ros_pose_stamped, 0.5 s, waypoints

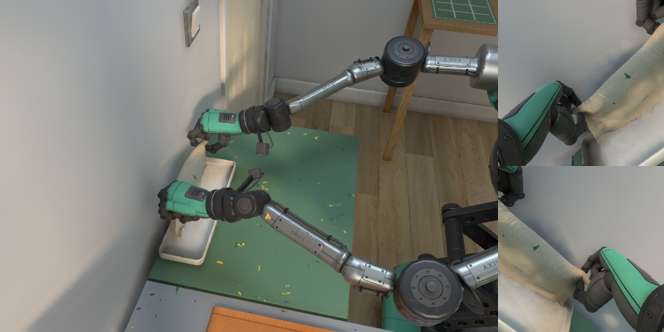R 823 17 88, 53 2 -85, 83 19 52, 0, tips 17 34 106, 20 49 107, 7 45 63, -10 43 56, -22 42 51. L 818 231 83, 52 2 -85, -85 15 -51, 0, tips 17 -37 105, 19 -52 108, 6 -45 63, -10 -43 56, -22 -42 51. Base. Camera 521 812 834, 15 -71 -69, -97 -23 2
right_pose: {position: {x: 0.8231, y: 0.0174, z: 0.0883}, orientation: {x: 0.611, y: 0.742, z: 0.183, w: 0.207}}
right_gripper: {position: 0.0000}
right_thumb: {thumb_x: 0.0173, thumb_y: 0.0344, thumb_z: 0.1061}
right_index: {index_x: 0.0195, index_y: 0.0488, index_z: 0.1073}
right_middle: {middle_x: 0.0067, middle_y: 0.0450, middle_z: 0.0629}
right_ring: {ring_x: -0.0097, ring_y: 0.0427, ring_z: 0.0557}
right_little: {little_x: -0.0220, little_y: 0.0418, little_z: 0.0510}
left_pose: {position: {x: 0.8181, y: 0.2311, z: 0.0828}, orientation: {x: -0.629, y: 0.729, z: -0.169, w: 0.210}}
left_gripper: {position: 0.0000}
left_thumb: {thumb_x: 0.0171, thumb_y: -0.0374, thumb_z: 0.1053}
left_index: {index_x: 0.0195, index_y: -0.0523, index_z: 0.1080}
left_middle: {middle_x: 0.0063, middle_y: -0.0447, middle_z: 0.0627}
left_ring: {ring_x: -0.0105, ring_y: -0.0432, ring_z: 0.0557}
left_little: {little_x: -0.0220, little_y: -0.0415, little_z: 0.0511}
base: {forward: 0.0000, left: 0.0000, turn_left: 0.000}

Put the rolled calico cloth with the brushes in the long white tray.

right_pose: {position: {x: 0.8242, y: 0.0177, z: 0.0727}, orientation: {x: 0.611, y: 0.742, z: 0.183, w: 0.207}}
right_thumb: {thumb_x: 0.0192, thumb_y: 0.0430, thumb_z: 0.1002}
right_index: {index_x: 0.0226, index_y: 0.0365, index_z: 0.0982}
right_middle: {middle_x: 0.0066, middle_y: 0.0448, middle_z: 0.0630}
right_ring: {ring_x: -0.0098, ring_y: 0.0429, ring_z: 0.0555}
right_little: {little_x: -0.0215, little_y: 0.0410, little_z: 0.0513}
left_pose: {position: {x: 0.8186, y: 0.2323, z: 0.0672}, orientation: {x: -0.629, y: 0.729, z: -0.169, w: 0.210}}
left_thumb: {thumb_x: 0.0185, thumb_y: -0.0480, thumb_z: 0.0994}
left_index: {index_x: 0.0210, index_y: -0.0406, index_z: 0.0999}
left_middle: {middle_x: 0.0063, middle_y: -0.0445, middle_z: 0.0633}
left_ring: {ring_x: -0.0107, ring_y: -0.0435, ring_z: 0.0555}
left_little: {little_x: -0.0215, little_y: -0.0415, little_z: 0.0511}
